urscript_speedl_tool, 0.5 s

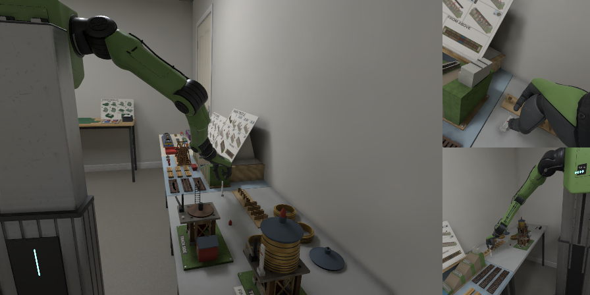R 18 431 1063, 3 99 15, 97 -7 25, 9, tips 15 30 125, 15 64 125, 6 44 74, -10 40 66. Base. Camera 524, 1 26 97, 100 -3 0

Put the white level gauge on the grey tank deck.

speedl(in_tool([-0.005, 0.001, 0.029, 0.03, 0.05, 0.09]), a=5)
rq_move(230)
set_thumb([0.000, 0.000, 0.000])
set_index([0.000, 0.000, 0.000])
set_middle([0.000, 0.000, 0.000])
set_ring([0.000, 0.000, 0.000])
set_base([0.000, 0.000, 0.000])
